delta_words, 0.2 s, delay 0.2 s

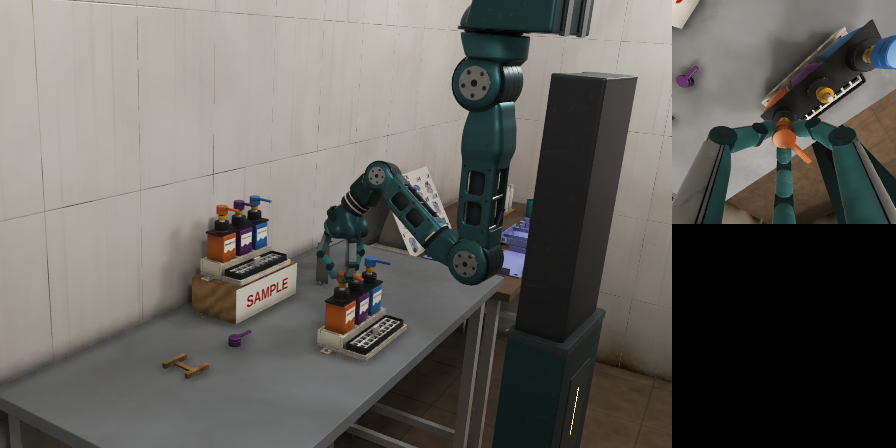R 48 529 1441, -1 100 1, 98 1 -21, 21, tips 0 -19 151, 17 10 151, -15 9 152. Base. Camera 702, 2 28 96, 100 -6 0

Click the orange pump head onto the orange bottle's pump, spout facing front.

R down 9 away 1 tipaway 0 close 3t500529483i467481475m535480472 B500500500
